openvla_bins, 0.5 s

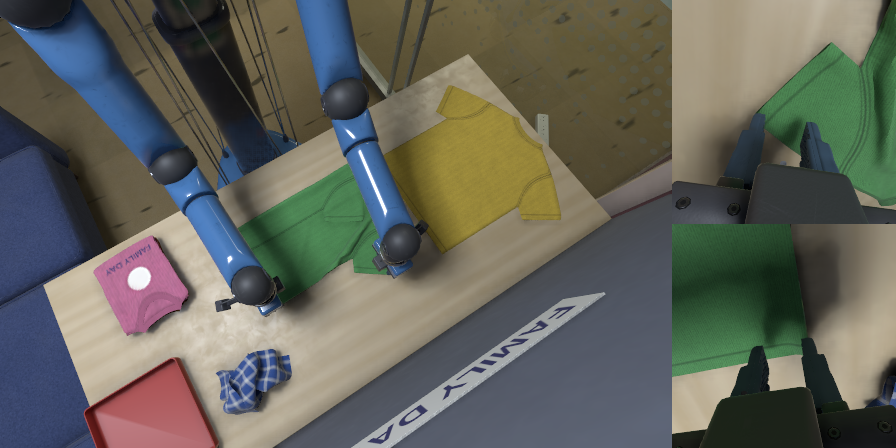R -163 184 936, 0 29 96, 52 82 -25, 34. L 132 101 961, 0 29 96, -52 -82 25, 36. Base. Camera 993, 0 -29 -96

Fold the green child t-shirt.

128 131 136 128 128 128 91 128 131 136 128 128 128 97 128 128 128
